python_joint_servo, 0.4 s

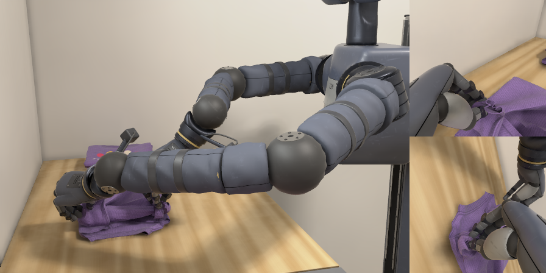R joints 88 -20 -94 67 51 -79 41, 514 226 855, 21 -36 -91, 74 67 -9, 0, tips 15 43 125, 22 56 125, 4 53 126, -13 47 121, -28 49 109. L joints 71 56 -79 74 126 -32 -10, 672 260 859, 8 -63 -77, -96 16 -23, 0, tips 16 -37 124, 22 -51 126, 3 -50 125, -12 -47 122, -28 -49 109. Torso joints 579. Base. Camera 349 1184 1226, 7 -97 -23, -100 -7 -2
right.servo_j([1.536, -0.352, -1.634, 1.176, 0.895, -1.380, 0.722])
right.gripper.move(0.000)
right.move_thumb(0.015, 0.043, 0.125)
right.move_index(0.022, 0.056, 0.125)
right.move_middle(0.004, 0.053, 0.126)
right.move_ring(-0.013, 0.047, 0.121)
right.move_little(-0.028, 0.049, 0.109)
left.servo_j([1.244, 0.975, -1.375, 1.297, 2.196, -0.561, -0.178])
left.gripper.move(0.000)
left.move_thumb(0.016, -0.037, 0.124)
left.move_index(0.022, -0.051, 0.126)
left.move_middle(0.003, -0.050, 0.125)
left.move_ring(-0.012, -0.047, 0.122)
left.move_little(-0.028, -0.049, 0.109)
torso.move(0.579)
base.move(0.000, 0.000, 0.000)

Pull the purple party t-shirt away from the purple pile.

right.gripper.move(0.008)
right.move_thumb(0.015, 0.031, 0.125)
right.move_index(0.021, 0.065, 0.126)
right.move_middle(0.004, 0.064, 0.126)
right.move_ring(-0.013, 0.063, 0.122)
right.move_little(-0.029, 0.069, 0.110)
left.gripper.move(0.008)
left.move_thumb(0.016, -0.031, 0.124)
left.move_index(0.021, -0.063, 0.126)
left.move_middle(0.004, -0.064, 0.126)
left.move_ring(-0.013, -0.070, 0.124)
left.move_little(-0.029, -0.066, 0.110)
